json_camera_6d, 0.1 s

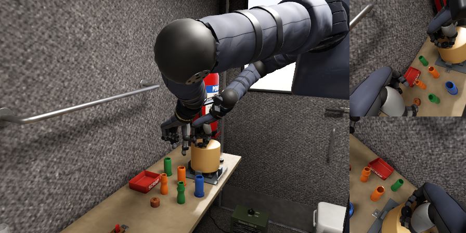R 106 112 1027, 1 96 26, -90 -10 42, 11, tips 14 29 124, 15 64 125, 6 44 67, -10 40 60, -21 40 54. L 14 105 829, 1 96 27, 52 23 -83, 29, tips 15 -17 124, 15 -77 125, 6 -44 74, -10 -40 66, -21 -39 60. Base. Camera 1305, -2 -96 -27
{"right": {"position": [0.106, 0.112, 1.027], "rotation": [-0.434, 0.245, -0.867, -0.901, -0.102, 0.422], "gripper": 0.011, "thumb": [0.014, 0.029, 0.124], "index": [0.015, 0.064, 0.125], "middle": [0.006, 0.044, 0.067], "ring": [-0.010, 0.040, 0.060], "little": [-0.021, 0.040, 0.054]}, "left": {"position": [0.014, 0.105, 0.829], "rotation": [0.856, -0.154, 0.494, 0.517, 0.227, -0.825], "gripper": 0.029, "thumb": [0.015, -0.017, 0.124], "index": [0.015, -0.077, 0.125], "middle": [0.006, -0.044, 0.074], "ring": [-0.010, -0.040, 0.066], "little": [-0.021, -0.039, 0.060]}, "base": [0.000, 0.000, 0.000]}

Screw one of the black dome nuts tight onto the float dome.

{"right": {"position": [0.106, 0.112, 1.028], "rotation": [-0.806, 0.174, -0.565, -0.591, -0.211, 0.779], "gripper": 0.000, "thumb": [0.017, 0.043, 0.120], "index": [0.018, 0.051, 0.121], "middle": [0.006, 0.044, 0.064], "ring": [-0.010, 0.041, 0.058], "little": [-0.021, 0.040, 0.052]}, "left": {"position": [0.014, 0.105, 0.830], "rotation": [0.856, -0.154, 0.494, 0.517, 0.227, -0.825], "gripper": 0.029, "thumb": [0.015, -0.017, 0.124], "index": [0.015, -0.077, 0.125], "middle": [0.007, -0.043, 0.075], "ring": [-0.010, -0.040, 0.066], "little": [-0.021, -0.039, 0.060]}, "base": [0.000, 0.000, 0.000]}
